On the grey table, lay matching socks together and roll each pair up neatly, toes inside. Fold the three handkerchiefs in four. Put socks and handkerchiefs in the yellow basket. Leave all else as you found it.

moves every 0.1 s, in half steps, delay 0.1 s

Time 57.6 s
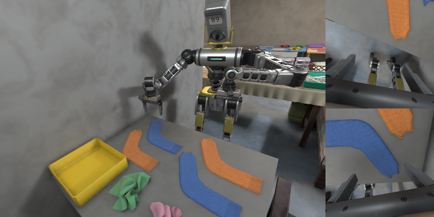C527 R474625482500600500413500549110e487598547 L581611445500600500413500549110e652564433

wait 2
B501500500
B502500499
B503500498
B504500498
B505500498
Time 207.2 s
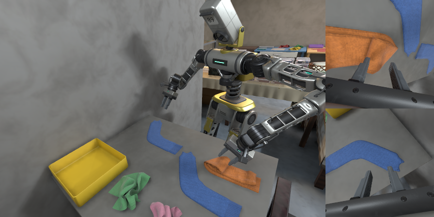C527 R492623495452582470447500585036e532609576 L562643387461587531432450554046e645559380

L490484503480504478500
L485484505480506478500e459502490
L481486508480506478500
L479488510480506478500
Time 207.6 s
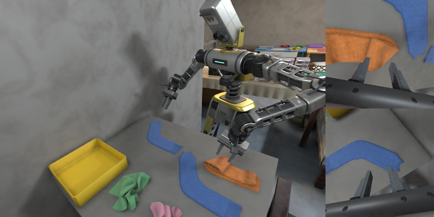C527 R492623495451582470447500585036e532609576 L560639387479596517426473562046e638560378

L479492512482506476500
L481494510482506478500
L483496508480504478500
L487500509480502478500
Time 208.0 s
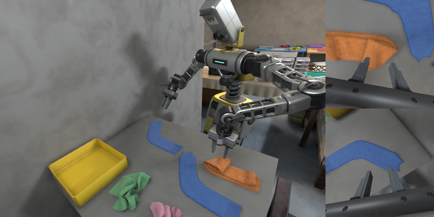C527 R492623495452582470447500585036e532609576 L555637389496600504427495568046e626562376

L487502511480500478500
L489504509478500478500
L491506509478500478500
L493508509480500480500
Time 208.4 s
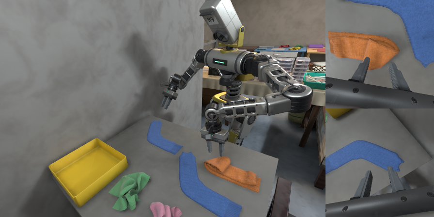C527 R492623495452582470447500585036e532609576 L552637391513598488428518567046e612565377

L493506507485500484500
L496506504491500491500
L500502502496500496500
hold
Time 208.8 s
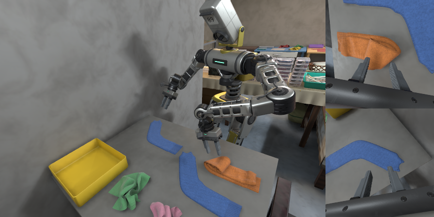C527 R492623495452582470447500585036e532609576 L551638393524594477431533564046e602567380

L500500500
hold
L498502500500502500492
L496506504
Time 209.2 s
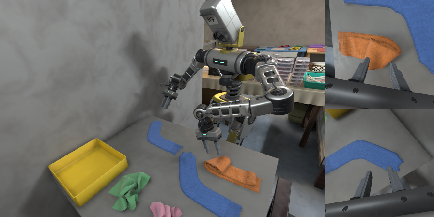C527 R492623495452582470447500585036e532609576 L551638393525594477431534564045e602567380

L493510505502504502500
L489520507504508504500
L485528509506510505500
L485532509508512505500e492504503
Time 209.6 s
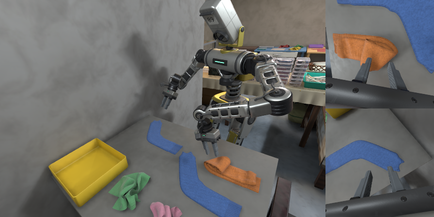C527 R492623495452582470447500585036e532609576 L549641394522595477434532568038e601568380

L487532507508514505500e494506503
L492532503505512507500
L496534502505512507500
L498534498
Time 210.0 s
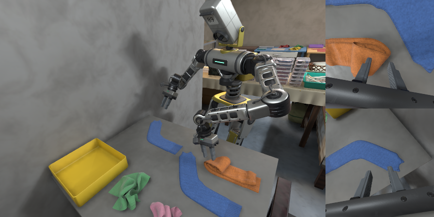C527 R492623495451582470447500585036e532609576 L547649395517597480439526575038e600570381

L500532496502504502500
L502524496
L504516496
hold
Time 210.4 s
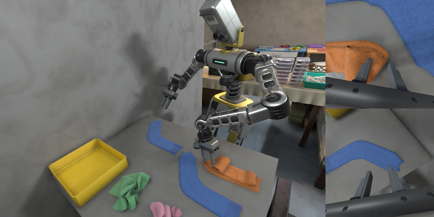C527 R492623495452582470447500585036e532609576 L547654395515597481441524577038e601572382

hold
hold
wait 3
L500500500500500500497
hold
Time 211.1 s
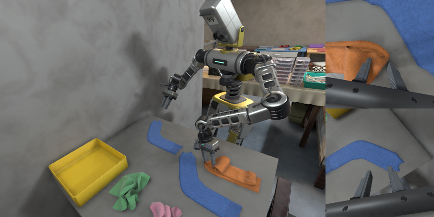C527 R492623495452582470447500585036e532609576 L547655394514597481441524577038e601573382

L500500500500500500497
hold
L500500500500500500497
hold
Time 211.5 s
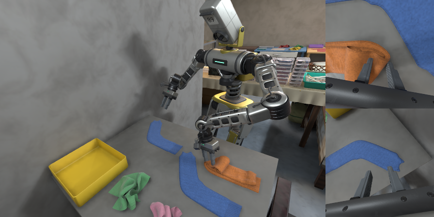C527 R492623495452582470447500585036e532609576 L547655394515597481441524577029e601573382

L500502500500500500497
hold
L500500500500500500497
L500500500
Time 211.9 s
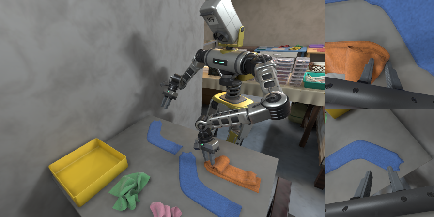C527 R492623495452582470447500585036e532609576 L547655394515597481441524577024e601573382

L500500500500500500497
hold
L500502500500500500497
hold
